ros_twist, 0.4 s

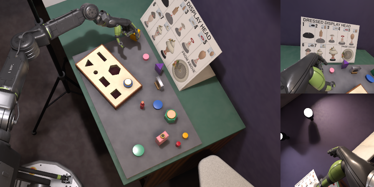R 403 -117 411, 19 98 -3, 95 -18 28, 96, tips 15 -12 123, 21 106 124, 4 106 125, -13 107 122, -28 104 102. L 420 701 137, 46 -52 -72, -73 -69 3, 40, tips 15 -9 124, 15 -85 125, 6 -44 74, -10 -40 66, -21 -39 60. Base. Camera 511 -65 1486, -1 36 -93, 99 12 3

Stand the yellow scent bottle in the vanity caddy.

right_twist: {linear: {x: 0.000, y: 0.000, z: 0.000}, angular: {x: 0.00, y: 0.00, z: 0.00}}
right_gripper: {position: 0.096}
right_thumb: {thumb_x: 0.000, thumb_y: 0.000, thumb_z: 0.000}
right_index: {index_x: 0.000, index_y: 0.000, index_z: 0.000}
right_middle: {middle_x: 0.000, middle_y: 0.000, middle_z: 0.000}
right_ring: {ring_x: 0.000, ring_y: 0.000, ring_z: 0.000}
right_little: {little_x: 0.000, little_y: 0.000, little_z: 0.000}
left_twist: {linear: {x: -0.011, y: 0.179, z: -0.023}, angular: {x: 0.10, y: 0.06, z: 0.67}}
left_gripper: {position: 0.040}
left_thumb: {thumb_x: 0.000, thumb_y: 0.000, thumb_z: 0.000}
left_index: {index_x: 0.000, index_y: 0.000, index_z: 0.000}
left_middle: {middle_x: 0.000, middle_y: 0.000, middle_z: 0.000}
left_ring: {ring_x: 0.000, ring_y: 0.000, ring_z: 0.000}
left_little: {little_x: 0.000, little_y: 0.000, little_z: 0.000}
cmd_vel: {linear: {x: 0.000, y: 0.000}, angular: {z: 0.000}}
